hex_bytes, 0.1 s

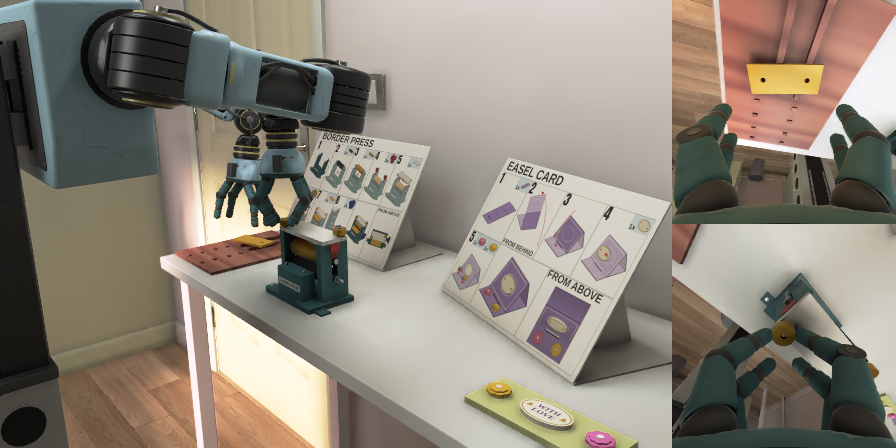R -109 331 1218, -2 99 -12, 99 0 -13, 21, tips 19 -18 130, 19 18 130, -19 17 130, -19 -17 129. L -229 394 1474, -12 98 -14, 77 0 -64, 109, tips 19 62 131, 19 -63 131, -19 -63 131, -19 63 131. Base. Camera 479, -1 27 96, 100 3 0

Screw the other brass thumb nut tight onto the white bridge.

7FD8168067CE800674D078017B780180083F80380080080080080080080080080080080080006F800800800800800800800800800800800800800800800
